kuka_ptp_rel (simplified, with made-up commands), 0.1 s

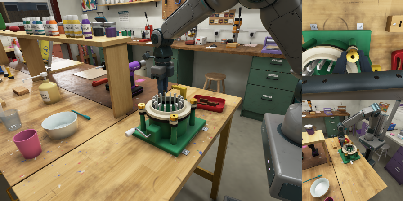R joints -33 38 -50 98 33 61 161, 579 -19 1000, 0 0 -100, -15 -99 0, 26. Torso joints 532. Camera 316 643 1312, 39 -80 -44, -91 -42 -4

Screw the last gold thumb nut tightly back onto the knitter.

PTP_REL {A1 -0.01, A2 0.01, A3 -0.01, A4 -0.01, A5 -0.02, A6 0.00, A7 0.22}
GRIP(36.1)
